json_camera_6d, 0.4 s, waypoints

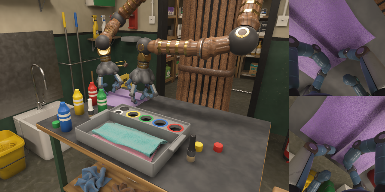R -198 -27 1172, 10 95 31, -56 31 -76, 36, tips 0 -19 176, 34 0 132, 1 37 179, -34 0 132. L -24 15 1064, -10 89 44, 57 -31 76, 37, tips 0 19 177, 35 0 132, 0 -37 178, -34 0 132. Base. Camera 428, 0 -93 -37
{"right": {"position": [-0.198, -0.027, 1.172], "rotation": [0.819, 0.093, -0.567, -0.565, 0.310, -0.765], "gripper": 0.036, "thumb": [0.000, -0.019, 0.176], "index": [0.034, 0.000, 0.132], "middle": [0.001, 0.037, 0.179], "ring": [-0.034, 0.000, 0.132]}, "left": {"position": [-0.024, 0.015, 1.064], "rotation": [-0.819, -0.323, 0.475, 0.566, -0.314, 0.762], "gripper": 0.037, "thumb": [0.000, 0.019, 0.177], "index": [0.035, 0.000, 0.132], "middle": [0.000, -0.037, 0.178], "ring": [-0.034, 0.000, 0.132]}, "base": [0.000, 0.000, 0.000]}

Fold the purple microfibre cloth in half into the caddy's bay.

{"right": {"position": [-0.198, -0.026, 1.173], "rotation": [0.819, 0.093, -0.567, -0.564, 0.316, -0.763], "gripper": 0.036, "thumb": [0.000, -0.019, 0.176], "index": [0.034, 0.000, 0.133], "middle": [0.000, 0.037, 0.179], "ring": [-0.034, 0.000, 0.133]}, "left": {"position": [-0.024, 0.017, 1.064], "rotation": [-0.819, -0.322, 0.476, 0.566, -0.315, 0.762], "gripper": 0.022, "thumb": [0.000, 0.009, 0.178], "index": [0.035, 0.000, 0.132], "middle": [0.000, -0.031, 0.179], "ring": [-0.034, 0.000, 0.133]}, "base": [0.000, 0.000, 0.000]}
